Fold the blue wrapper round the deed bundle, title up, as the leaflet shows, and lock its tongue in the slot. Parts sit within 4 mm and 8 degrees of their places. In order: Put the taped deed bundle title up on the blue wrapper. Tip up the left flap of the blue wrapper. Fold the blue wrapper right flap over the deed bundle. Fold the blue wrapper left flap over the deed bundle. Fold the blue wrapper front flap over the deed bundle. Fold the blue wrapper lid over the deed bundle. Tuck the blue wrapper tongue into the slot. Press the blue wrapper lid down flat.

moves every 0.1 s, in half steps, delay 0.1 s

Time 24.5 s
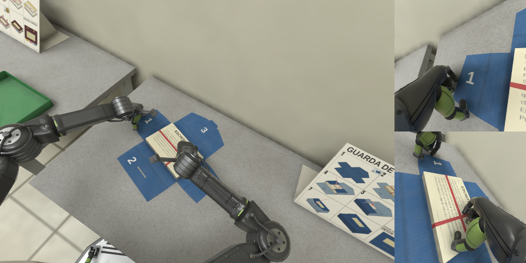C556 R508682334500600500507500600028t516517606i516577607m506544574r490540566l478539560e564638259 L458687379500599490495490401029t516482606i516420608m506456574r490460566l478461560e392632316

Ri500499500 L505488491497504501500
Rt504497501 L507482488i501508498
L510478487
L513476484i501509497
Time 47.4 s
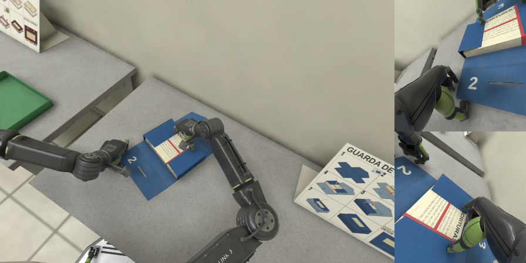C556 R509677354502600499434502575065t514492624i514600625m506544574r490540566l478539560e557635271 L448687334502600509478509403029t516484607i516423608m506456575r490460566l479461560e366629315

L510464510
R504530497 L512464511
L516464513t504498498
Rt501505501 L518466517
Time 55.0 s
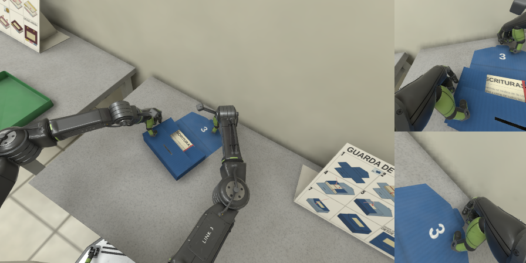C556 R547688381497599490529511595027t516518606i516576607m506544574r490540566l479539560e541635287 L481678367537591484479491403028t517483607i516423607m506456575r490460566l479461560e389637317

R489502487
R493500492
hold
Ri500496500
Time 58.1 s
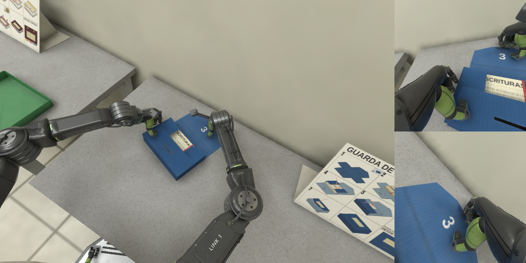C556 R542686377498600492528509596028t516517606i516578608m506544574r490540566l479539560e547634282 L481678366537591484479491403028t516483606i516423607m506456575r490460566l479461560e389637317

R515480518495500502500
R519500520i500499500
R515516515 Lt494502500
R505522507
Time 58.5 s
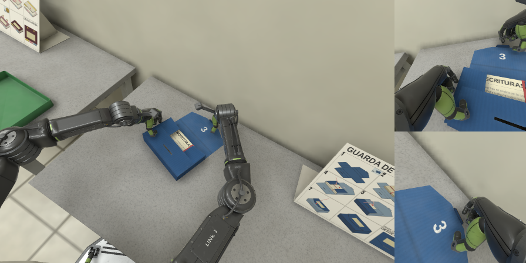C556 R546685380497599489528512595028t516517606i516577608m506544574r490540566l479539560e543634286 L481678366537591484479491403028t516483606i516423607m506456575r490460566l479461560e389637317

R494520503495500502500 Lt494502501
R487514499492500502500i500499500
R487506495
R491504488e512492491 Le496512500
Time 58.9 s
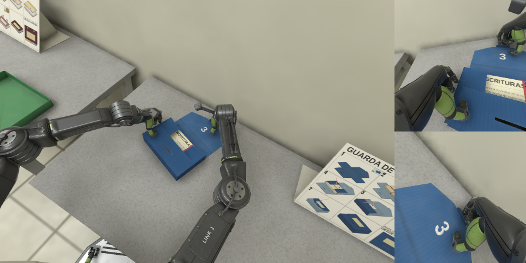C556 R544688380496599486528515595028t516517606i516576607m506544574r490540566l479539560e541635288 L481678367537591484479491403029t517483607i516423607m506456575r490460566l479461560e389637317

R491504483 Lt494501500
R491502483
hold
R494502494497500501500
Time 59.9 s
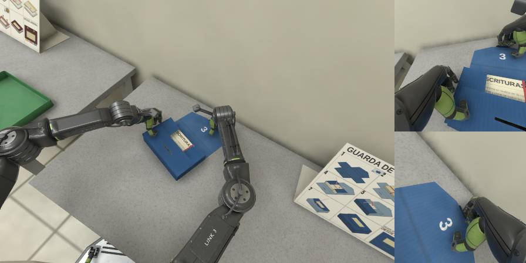C556 R543687377495599486529515595030t516517606i515581608m506544574r490540566l479539560e544633286 L481678367537591484479491403028t517483606i516423607m506456575r490460566l479461560e388637317

R497486498
R493474496i502490498
R490464494i502490497
R487456490
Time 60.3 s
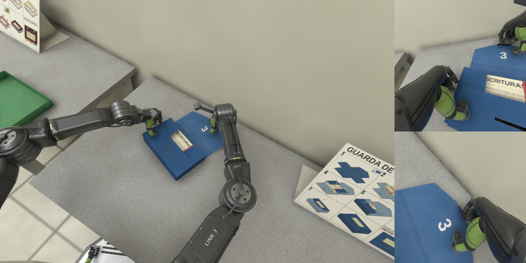C556 R543682377495599486529515595029t516517606i516579609m506544574r490540566l479539560e544631285 L481678366537591484479491403028t517483607i516423607m506456575r490460566l479461560e388637317

R483454489i502489497
R478454486i502489497
R474456481i502489497 Lt495500500
R470462476
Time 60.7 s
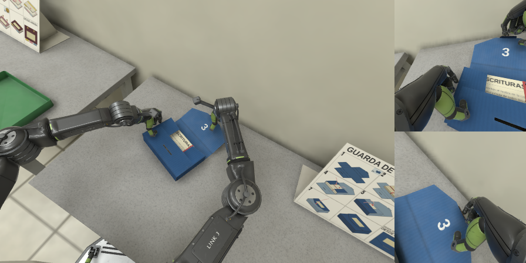C556 R541672375495599486529514595028t516517606i516578607m506544574r490540566l479539560e545627284 L481678366537591484479491403028t516483607i516423607m506456575r490460566l479461560e388637317

R471472477i502489497
R478480481
R492490489498502499500i501495499 Lt494500501
R521506500498512499500i500497500
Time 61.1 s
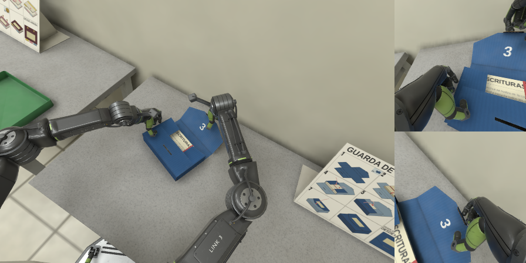C556 R537667372495599486529515594025t516517606i517570605m506544574r490540566l479539560e547624282 L481678366537591484479491403028t517483606i516423607m506456575r490460566l479461560e388637317

R543520505497518501500i500499501
R547530501497518501500i499501502
R542534494497516501500i499503502e509508496
R536542488496514503500i499504501e511510492 Lt495501501e499518497
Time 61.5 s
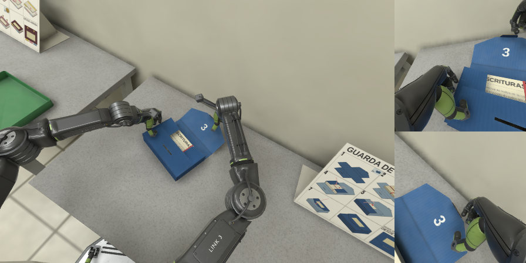C556 R546673371493599485541517590025t516517606i517571607m506544574r490540566l479539560e547627282 L481678366537591484479491403028t517483606i516423607m506456575r490460566l479461560e388636317

R526550487496514503500i499505501
R514564487495514502500
R501556487496512503500i500503500
R486528483
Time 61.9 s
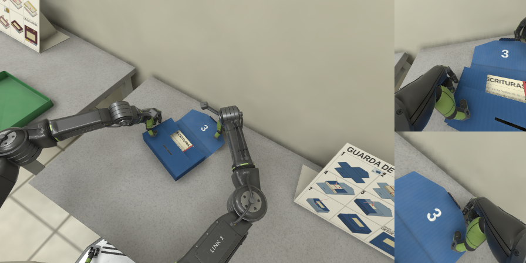C556 R549685368489598483549520585027t516517606i516576608m506544574r490540566l479539560e549631280 L481678366537591484479491403028t517483607i516423607m506456575r490460566l479461560e388637317

R475490479497502501500 Lt495501501
R471450477495500502500
R471420477494498503500
R465408472490498506500e497454496
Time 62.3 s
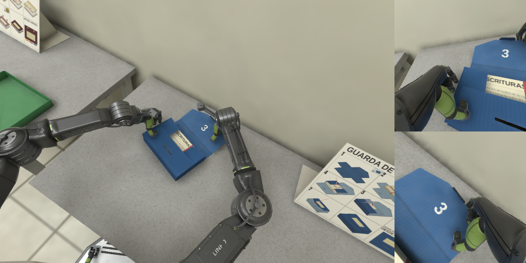C556 R545679364488597481550523584028t516517606i516577608m506544574r490540566l479539560e551629278 L481678366537591484479491403028t517483607i516423607m506456575r490460566l479461560e388637317

R458410465487500507500i500499500
R448416457491500504500 Lt496501501
R452434459i500498500
R474466476497500501500
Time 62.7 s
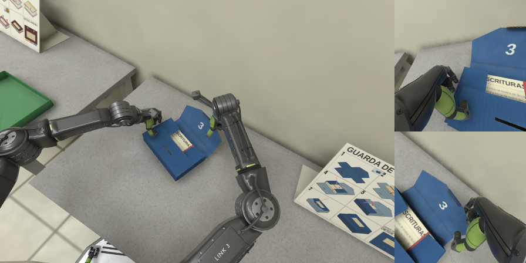C556 R534659354485596475549529582028t516517606i516578608m506544574r490540566l479539560e552619275 L481678367537591484479491403028t518483607i516423607m506456575r490460566l479461560e388637317

hold
R497500501i500498499
hold
R490502501
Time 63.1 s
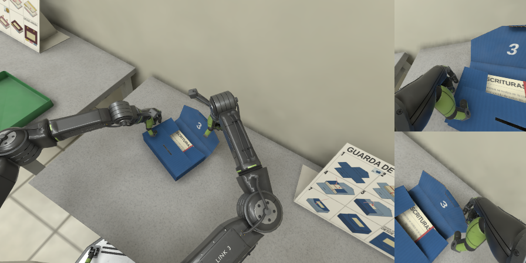C556 R533658353484595474549531582028t516517606i516576607m506544574r490540566l479539560e552619275 L481678367537591484479491403028t518483607i516423607m506456575r490460566l479461560e388637317

R471502502
R454500500500502500500
R449492490
R452484480502500501500
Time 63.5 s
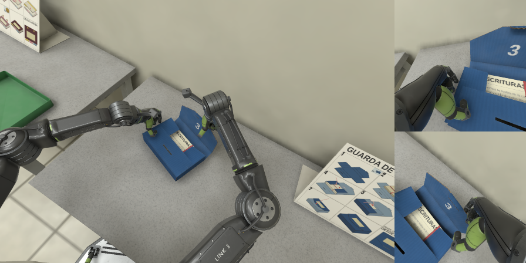C556 R527658353484595474550530581028t516517606i516576607m506544574r490540566l479539560e551619276 L481678367537591484479491403028t518483607i516423607m506456575r490460566l479461560e388637317

R452484471507500504500e512490482
R462488470509500505500
R480492482507500504500
R493498496
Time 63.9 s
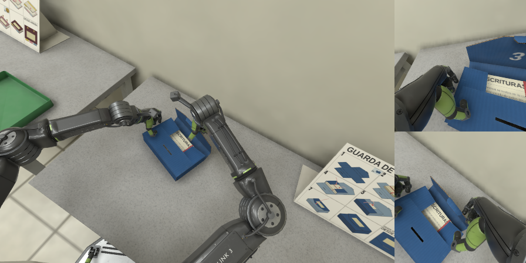C556 R518655347482596479549527583028t516517606i516576607m506544574r490540566l479539560e553617273 L481678367537591484479491403028t518483607i516423607m506456575r490460566l479461560e388637317

Ri500499500
hold
R488502493503500502500
R461508471515506506500
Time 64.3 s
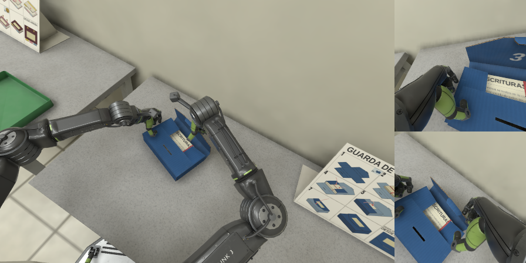C556 R517655347481596481549526583028t516517606i516576607m506544574r490540566l479539560e554617272 L481678367537591484479491403028t518483607i516423607m506456575r490460566l479461560e388637317

R440516455527510508500t500502500
R433532456534514510500t500503500i500497500m500500499r500501499l500500499
R437544465536518509500t500504499i500496499m500500497r500501498l500500498
R446552477531518506500t500504499r500500498
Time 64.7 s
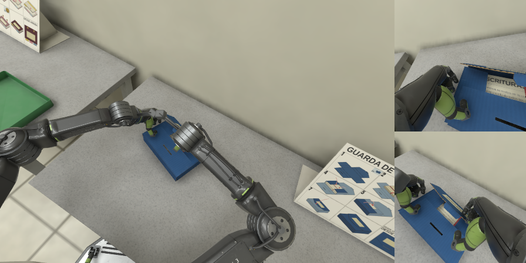C556 R504661339475597507557509582024t516520606i516574607m506544573r490541565l478539559e559622266 L481678367537591484479492403028t518483607i516423607m506456575r490460566l479461560e388637317

R456550489526518503500i500497500m500500497r500500498l500501498e496516511
R470544500518516501500r500500498
R482538504512512500500t501502500i500497500
R490528506508508498500t501504500i501496500m500500499l501500499
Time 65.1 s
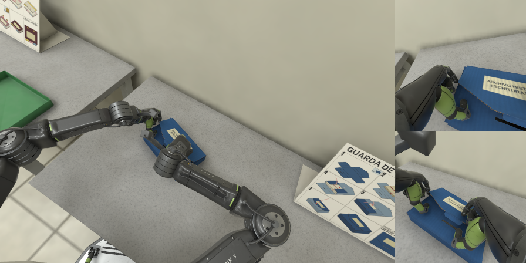C556 R497670338476594523565498576020t516523605i517571607m506544570r490540563l478540557e558625268 L481678367537591484479492403028t518483607i516423607m506456575r490460566l479461560e388637317

R497518505t501505499i501495499m500500499r500501499
R500514504502502497500t501505499i501495499m500500498r500501498l500500498
R502508505t500498501i499502501m500500504r500500503l500499503
Ri499504502m500500505r500499505
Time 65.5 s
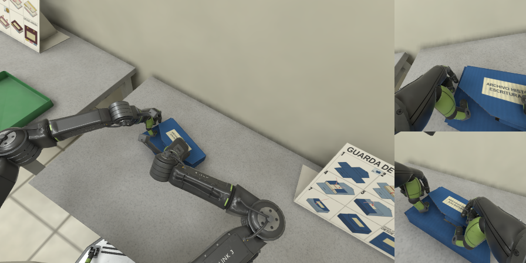C556 R497674339479594527567493574012t517528605i518566606m506544570r490541562l479540556e557627271 L481678367537591484479492403028t518483607i516423607m506456575r490460566l479461560e388637317

Ri499505503
Ri499504502
Ri499503502 Lt495501502
hold
R501502503
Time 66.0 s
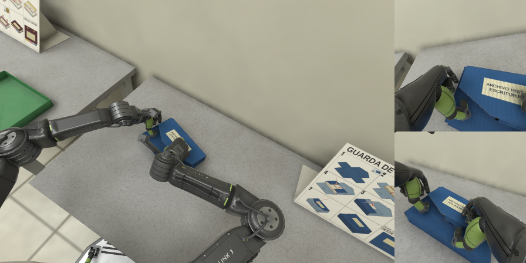C556 R497674339479594527567493574018t517524606i517571608m506544574r490540566l479539559e557627271 L481678367537591484479492403028t518483607i516423607m506456575r490460566l479461560e388637317

R503502504 Lt495502502
R504502505
R503502506i500500499
R502502505
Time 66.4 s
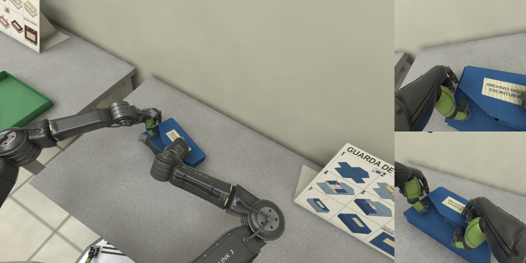C556 R498674339479594527567494574018t517524606i517572609m506544574r490540566l479539559e557627270 L481678367537591484479492403028t518483607i516423607m506456575r490460566l479461560e388637317

R501502503i500499500
hold
hold
R499500502
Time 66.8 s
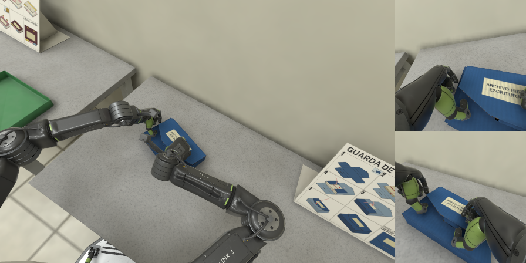C556 R498674340479594527567493574018t517524606i517571608m506544574r490540566l479539559e557627270 L481678367537591484479492403028t518483607i516423607m506456575r490460566l479461560e388637317

R501500503
R503500504
R505502507
R507502508
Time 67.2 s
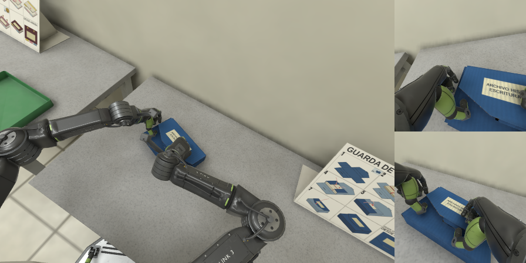C556 R499674340479594527567494574018t517524606i517570608m506544574r490540566l479539559e557628270 L481678367537591484479492403028t518483607i516423607m506456575r490460566l479461560e388637317

R505502507
hold
hold
Ri500501500
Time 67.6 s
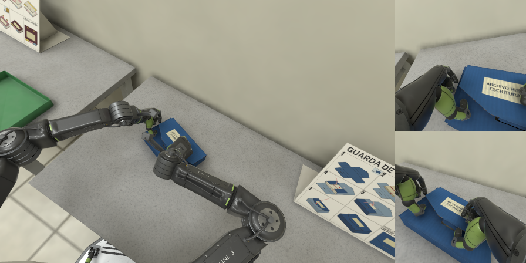C556 R499674341479594527567494574018t517524606i517570608m506544574r490540566l479539559e558628270 L481678367537591484479492403028t518483607i516423607m506456575r490460566l479461560e388637317

R499502502
R501506503
R501510503
R501510503
R497508501497498501500
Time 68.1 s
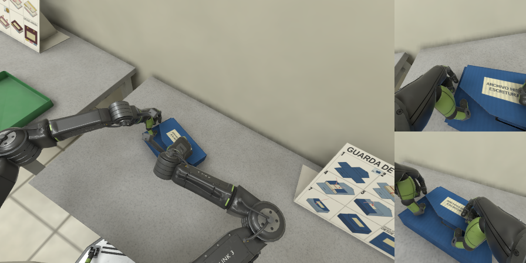C556 R500676341479594527567493574018t517524606i517570607m506544574r490540566l479539559e558628270 L481678367537591484479492403028t518483607i516423607m506456575r490460566l479461560e388637317

R495506497495498504500
R491504495494498506500
R491502495494496506500
R492502493495496504500
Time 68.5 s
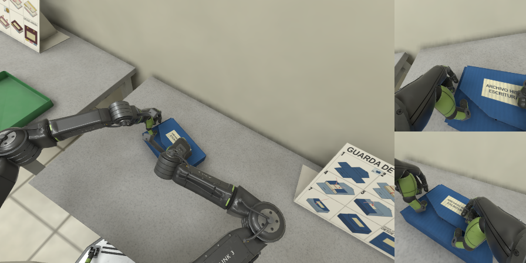C556 R498677340475594524566498575018t517524606i517571608m506544574r490540566l479539559e558629269 L481678367537591484479491403028t518483607i516423607m506456575r490460566l479461560e388637317

R492504493495498504500i500499500
R490504492494498503500
R491504495494498503500
R493506496
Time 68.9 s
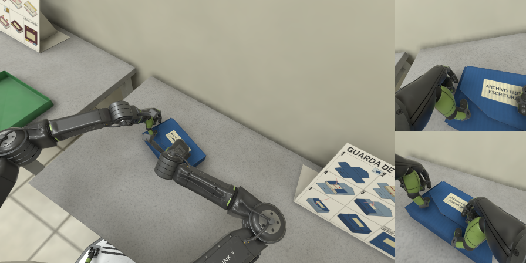C556 R497677338473594520565502576018t517524606i517570607m506544574r490540566l479539559e558629269 L481678367537591484479492403028t518483607i516423607m506456575r490460566l479461560e388637317

R495510497
hold
R499500502500500500500 L499500502500500500500
hold
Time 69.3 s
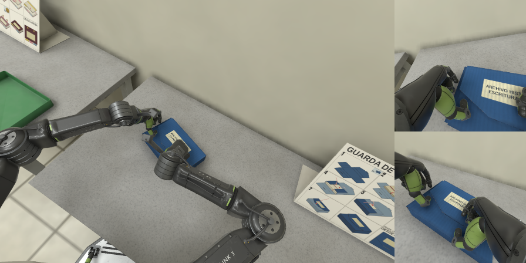C556 R496677338472594520564503576018t517524606i517570607m506544574r490540566l479539559e558629269 L481678367537591483479490403029t517483607i516423607m506456575r490460566l479461560e389637317

Ri499499501
Ri499501502
hold
Lt497500501
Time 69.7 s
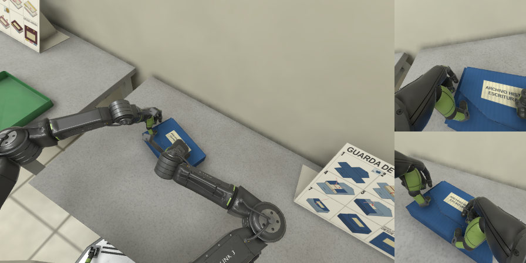C556 R496677338472594520565503576017t517524606i517569608m506544574r490540566l479539559e558629269 L481678367537591483479491403030t516484608i516423607m506456575r490460566l479461560e389637317

Lt497499500
R498502499i499502501 L496496500
R498504499 L493486501
L485484498485496506500t498499500
R498504499 L474490490461492513500t502499499
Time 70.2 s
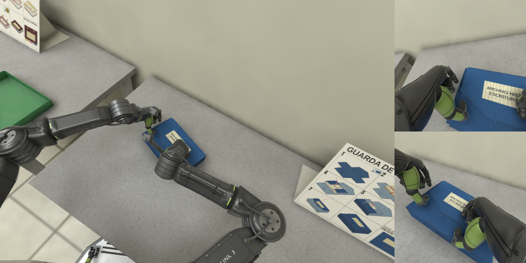C556 R496677338472594520565503576017t517524606i517569607m506544574r490540566l479539559e558629269 L479676367536591480480486403029t513484608i516423607m506456575r490460566l479461560e389636317

R498504499497500501500i499503502 L468500487447490516500t503499499
L469508485445492517500
L481514485459494512500
Re499502502 L497516485e521496496
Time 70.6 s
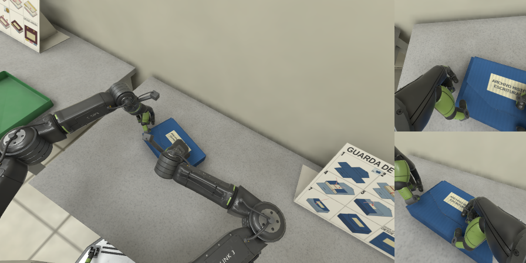C556 R496677338472594520564503576017t517524606i517569607m506544574r490540566l479539559e558629269 L474677364529582450490451413028t516483607i516423607m506456575r490460566l479461560e400633315

L507512483e500496500
Ri499504502 L511504483
L511500483
L511500483i500501500
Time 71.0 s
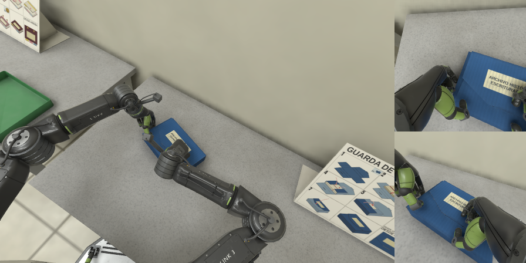C556 R496677338472594520565503576018t517524606i517569607m506544574r490540566l479539559e558629269 L476679360528582450491450414028t516483607i516423607m506456575r490460566l479461560e399633315

Ri499504502 L507498488
hold
hold
L502498497
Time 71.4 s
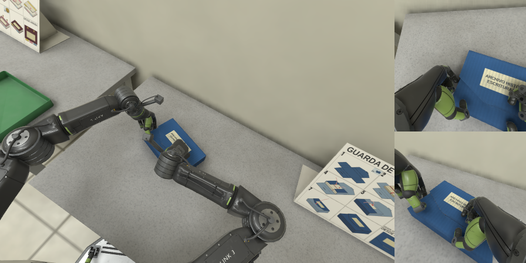C556 R496677338472594520565503576018t517524606i517570607m506544574r490540566l479539559e558629269 L477679359528582450491450414028t516483607i516422607m506456575r490460566l479461560e399633315

Li500503501
Ri499505502
hold
Ri499505503 Li500502500
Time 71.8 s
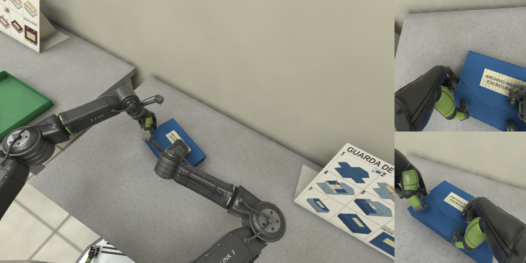C556 R496677338472594520565503576018t517524606i517570607m506544574r490540566l479539559e558629269 L477679359528582450491450414028t516483607i516423608m506456575r490460566l479461560e400633315

hold
hold
R500496500 L494498503i500502499
R500486500 L487496511
R501472498500500500500i499504502 L477490521
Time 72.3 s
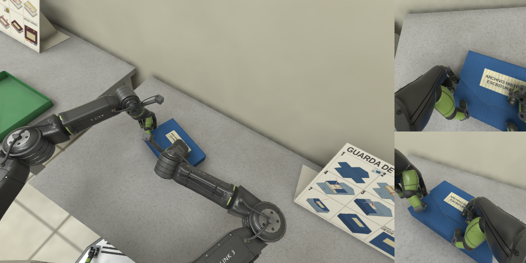C556 R496677338472594519564504576019t517524606i516572609m506544574r490540566l479539559e558628269 L476679360528582450491450414027t516483607i516425608m506456575r490460566l479461560e400633315

R501460494i500500499 L472486526i500499500
R499468493i501497498 L479488518
Ri501496498
Li500499500
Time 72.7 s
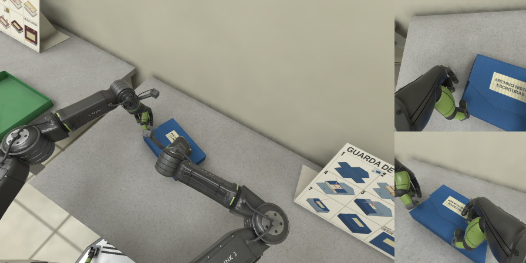C556 R497671337472594519564504576019t517524606i517572609m506544574r490540566l479539559e559626268 L472677365528582450491450414027t516483607i516424607m506456575r490460566l479461560e400632315

hold
hold
hold
R497496496
R498494495 L496498495
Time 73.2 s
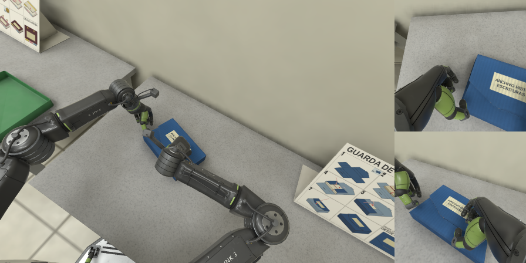C556 R497671337472594519564504576018t517524606i517570608m506544574r490540566l479539559e559626268 L472677365528582450491450414028t516483607i516423607m506456575r490460566l479461560e400632315

R497494496
hold
hold
hold
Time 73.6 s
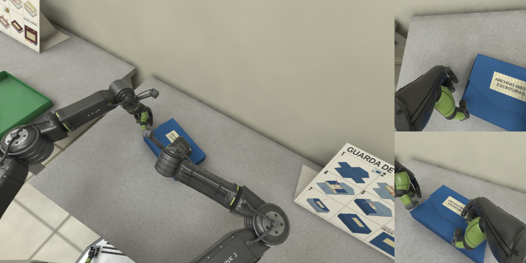C556 R497671337472594519564504576018t517524606i517570608m506544574r490540566l479539559e559626268 L472677364528582450491450414028t516483607i516423607m506456575r490460566l479461560e399632315

R513514514493496505500e506502494
R524528527487494511500e508506490
R521530521487494511500e508510490
R508526507492496507500
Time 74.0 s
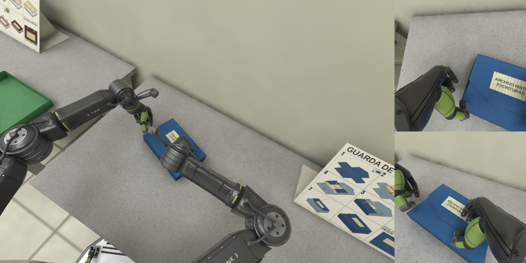C556 R500675341467593512562512578018t517524606i517570608m506544574r490540566l479539559e560627266 L472677364528582450491450414028t516483607i516423607m506456575r490460566l479461560e399631315

R499512497
R493504492
R490504490
R488504489
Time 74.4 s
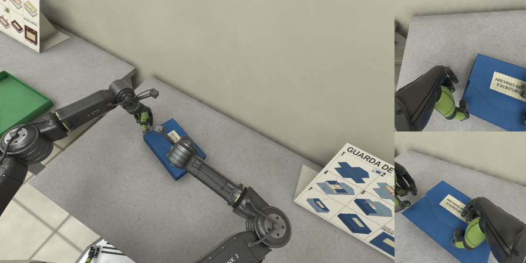C556 R500677341465593510561514578018t517524606i517570607m506544574r490540566l479539559e560628266 L472677364528582450491450414028t516483607i516423607m506456575r490460566l479461560e399631315

R489504491
R492504493497500501500
Ri499499501
hold
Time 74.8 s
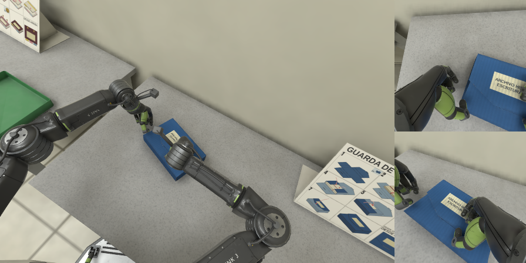C556 R499677340465593510561515578018t517524606i517570607m506544574r490540566l479539559e560628266 L472677364528582450491450414028t516483607i516423607m506456575r490460566l479461560e399631315

hold
R498508499
R502510501
R503510502
R505510503i499502502 L498498499
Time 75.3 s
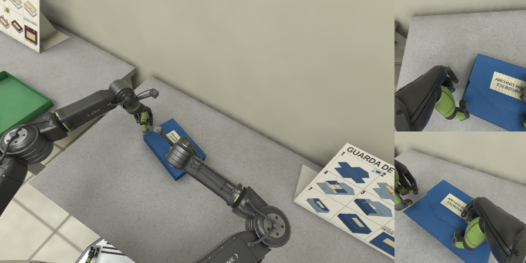C556 R500677340464593510561515578017t517524606i517568607m506544574r490540566l479539559e560628266 L472677364528582450491450414028t516483607i516423607m506456575r490460566l479461560e399631315

R509510505i499504503
R510508506i498506503
R507508504i498508504
Ri498509504
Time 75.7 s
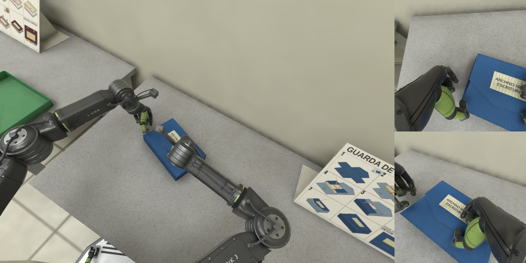C556 R501677342465593510560514578015t517524606i518565606m506544574r490540566l479539559e560629266 L472677364528582450491450414028t516483607i516423607m506456575r490460566l479461560e399631315

Ri497510504
Ri497511504
Ri497512505 L493498501499500497500
R495504493i497512505 L457492508500498488500
R488500489i497513505 L415486517498496478500
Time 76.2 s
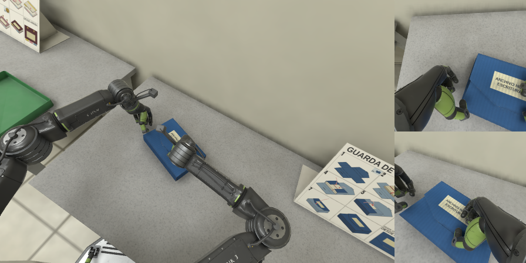C556 R501677342464593510560514578016t517524606i517567606m506544574r490540566l479539559e560629266 L471677364530581449490450414028t516483607i516423607m506456575r490460566l479461560e399631315

R488494489498502499500 L393484520496496475500
R490486492501502498500i498509503 L391484519495496472500
R494470494505502496500 L394486519495496472500
R496458495508502493500i500499499 L402486516494498474500
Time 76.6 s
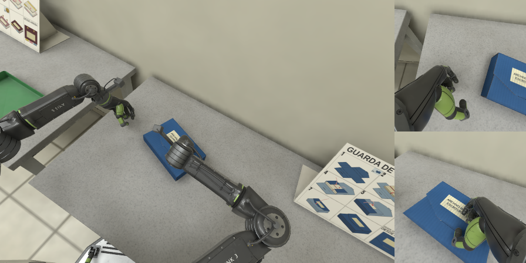C556 R500674340466593512562512578023t517524606i515579611m506544574r490540566l479539559e560627267 L447674369548571449482450415028t516483607i516423607m506456575r490460566l479461560e369638316

R497468496i501493497 L439490507495498484500
Ri501492497 L477494501
Ri501494498
hold
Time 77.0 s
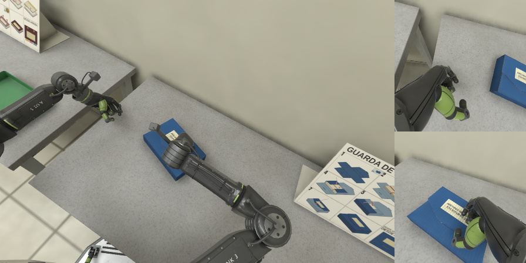C556 R500670340469594515562509578019t517524606i517572608m506544574r490540566l479539559e560626267 L439672370554566448479450416028t516483607i516423607m506456575r490460566l479461560e363639314

hold
L499498497
hold
L502498497
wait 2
